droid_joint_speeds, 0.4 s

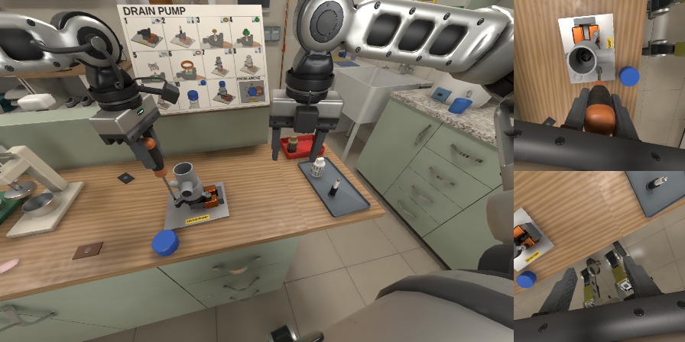R joints 113 54 -93 121 109 -96 92, 353 -196 252, 0 0 -100, -41 -91 0, 66. L joints 112 24 -105 86 -68 85 126, 473 87 230, -1 -2 -100, -92 38 0, 29. Torso joints 456. Base. Head -20 44. Camera 117 -28 473, 68 -25 -69, -34 -94 0

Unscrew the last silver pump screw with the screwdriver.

[0.00, 0.00, 0.00, 0.00, 0.00, 0.00, 0.00, 0.40, 0.03, -0.01, -0.04, 0.00, 0.04, -0.03, 0.58, 1.00, 0.000, 0.000, 0.000, 0.000, 0.00, 0.00]
